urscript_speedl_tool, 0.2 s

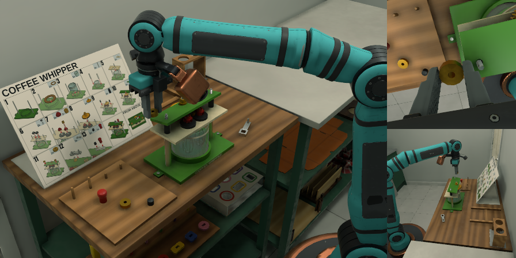R -108 627 978, -1 100 -1, 68 1 73, 29. Base. Camera 847, 0 58 82, 100 0 0

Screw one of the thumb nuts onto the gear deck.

speedl(in_tool([-0.030, 0.085, -0.016, 0.00, 0.00, -0.54]), a=5)
rq_move(212)
set_base([0.000, 0.000, 0.00])
